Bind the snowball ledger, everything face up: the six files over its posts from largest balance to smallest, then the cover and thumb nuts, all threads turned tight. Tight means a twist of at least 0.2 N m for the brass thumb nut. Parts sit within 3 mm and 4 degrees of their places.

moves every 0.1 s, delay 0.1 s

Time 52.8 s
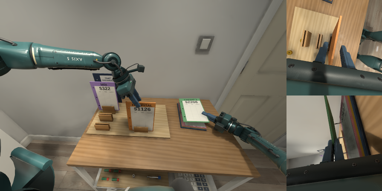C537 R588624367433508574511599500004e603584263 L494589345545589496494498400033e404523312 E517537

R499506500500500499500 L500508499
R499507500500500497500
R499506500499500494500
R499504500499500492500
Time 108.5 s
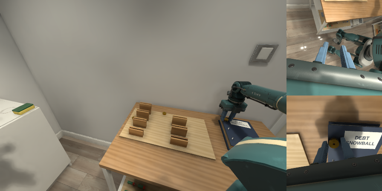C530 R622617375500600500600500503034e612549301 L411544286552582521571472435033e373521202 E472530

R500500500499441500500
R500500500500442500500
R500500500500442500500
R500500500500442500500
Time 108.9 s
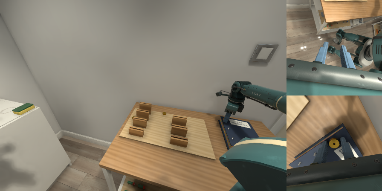C530 R622617375500600500560500580034e612549301 L411544286552582521571472435033e373521202 E472530

R500500501499442500500
R500500500499442500500
R500500500499444500500
R500500500500453500500
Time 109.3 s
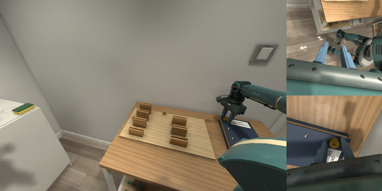C530 R622617375500600500475500597034e612549301 L411544286552582521571472435033e373521202 E472530

R500500500500466501466
R500500500500482500500
hold
hold
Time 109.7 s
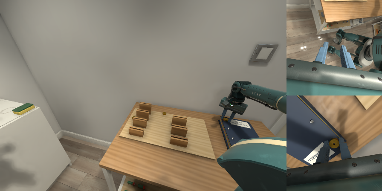C530 R622617375500600500437500578025e612549301 L411544286552583521571472435033e373521202 E472530

R500500500499504500500
R500500500500524500500
R500500500500545500500
R500500500500554500500
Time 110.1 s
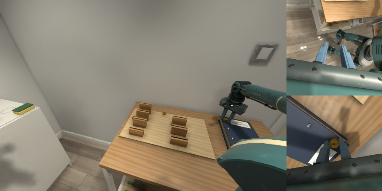C530 R622617375500600500459500591025e612549301 L411544286552583521571472435033e373521202 E472530

R500500500501556500500
R500500500501556500500
R500500500501555500500
R500500500501556500500
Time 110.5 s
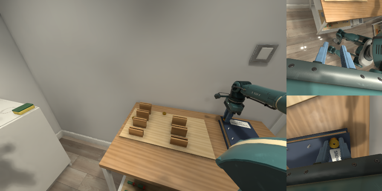C530 R622617375500600499542501591025e612549302 L411544286552583521571472435033e373521202 E472530

R500500500501556499500
R500500500501556499500
R500500501501556499500
R500500501501556499500
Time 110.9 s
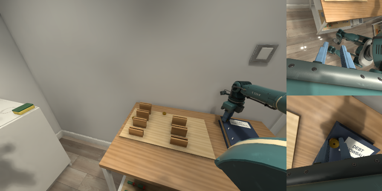C530 R622617375499600499596501528025e612549301 L411544286552583521571472435033e373521202 E472530

R500500501501555499500
R500500500501555499500
R500500500500556499500
R501500500500556499500
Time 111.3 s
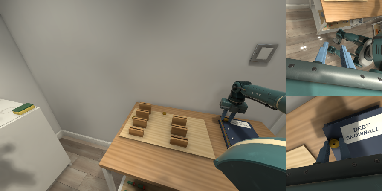C530 R622617375499600500584501446025e612549301 L411544286552583521571472435033e373521202 E472530

R501500500500556499500
R501501500500556499500
R501501500500556499500
R501501500500555499500
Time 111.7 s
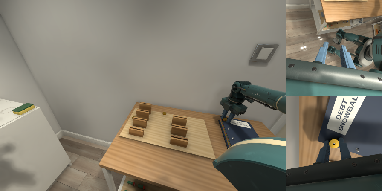C530 R622617375499600500514500401025e612549301 L411544286552582521571472435033e373521202 E472530

R501501500500555500500
R501501500501556500500
R501501500501552499500
R501501500500532499500
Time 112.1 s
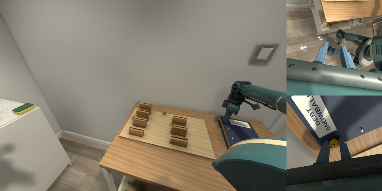C530 R622617375499600500435499424025e612549302 L411544286552582521571472435033e373521202 E472530

R501501500500511500500
hold
hold
R501501500500500500510
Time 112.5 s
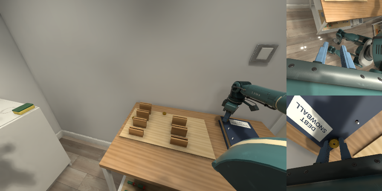C530 R622617375499600500422499437025e612549302 L411544286552582521571472435033e373521202 E472530

R500501500500500500509
hold
R500500500
R500499500500496500500
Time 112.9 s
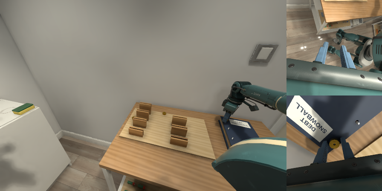C530 R622617375499600500422499438034e612549302 L411544286552583521571472435033e373521202 E472530

R500499500500475500500
R500500500500453500500
R500500500500444500500
R499500500500442500500
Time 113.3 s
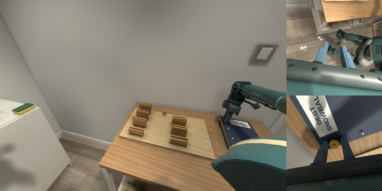C530 R623617375500600500460500408034e612549301 L411544286552582521571472435033e373521202 E472530

R499500500499441500500
R500500500499441500500
R500500500500442500500
R500500500500442500500
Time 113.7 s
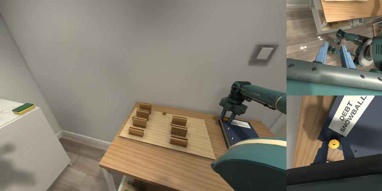C530 R622617375500600500547500412034e612549302 L411544286552583521571472435033e373521202 E472530

R500500500500442500500
R500500500499442500500
R500500500499441500500
R500500501500441501500
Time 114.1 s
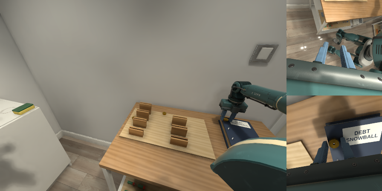C530 R622617375500600500598500481034e612549301 L411544286552583521571472435033e373521202 E472530

R500500501500442501500
R500500500500442500500
R500500499499442500500
R500500500499442500500
